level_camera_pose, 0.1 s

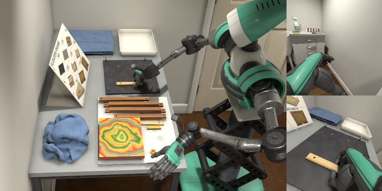R 29 1292 1683, -36 93 -4, -14 -1 99, 10, tips 18 29 106, 18 64 108, 6 45 63, -10 42 56, -22 42 51. L 115 1146 977, -75 66 -8, 12 25 96, 96, tips 15 12 123, 21 -106 124, 4 -106 125, -13 -107 122, -28 -104 102. Base. Camera 1300, 4 63 78, 100 -7 0
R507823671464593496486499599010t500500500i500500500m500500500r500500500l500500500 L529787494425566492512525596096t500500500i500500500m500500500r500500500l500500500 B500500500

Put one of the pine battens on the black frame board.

R507824671464593496486499599000t500506497i501491496r499500501
